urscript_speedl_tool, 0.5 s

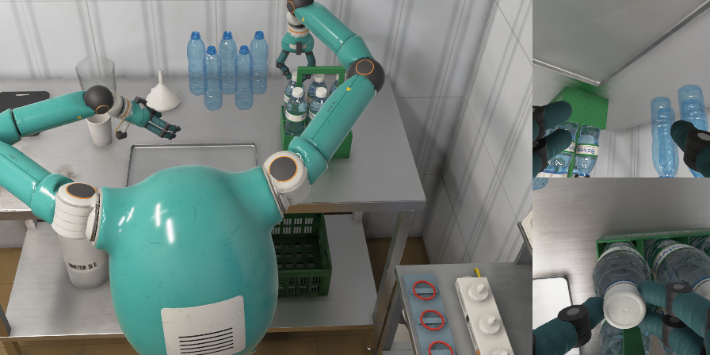R 116 1149 1559, 1 100 0, 100 -1 3, 20, tips 0 -18 144, 12 20 146, -12 18 146. L -247 1200 1394, 60 67 43, -59 2 80, 72, tips 0 45 145, 12 -44 146, -12 -44 147. Base. Camera 1384, 2 71 70, 100 -3 0

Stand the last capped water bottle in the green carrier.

speedl(in_tool([-0.001, 0.000, 0.005, 0.00, 0.00, 0.00]), a=5) # right
rq_move(245) # right
set_thumb([0.000, 0.000, 0.000]) # right
set_index([0.000, 0.000, 0.000]) # right
set_middle([0.000, 0.000, 0.000]) # right
speedl(in_tool([0.000, 0.000, 0.000, 0.00, 0.00, 0.00]), a=5) # left
rq_move(110) # left
set_thumb([0.000, 0.000, 0.000]) # left
set_index([0.000, 0.000, 0.000]) # left
set_middle([0.000, 0.000, 0.000]) # left
set_base([0.000, 0.000, 0.000])
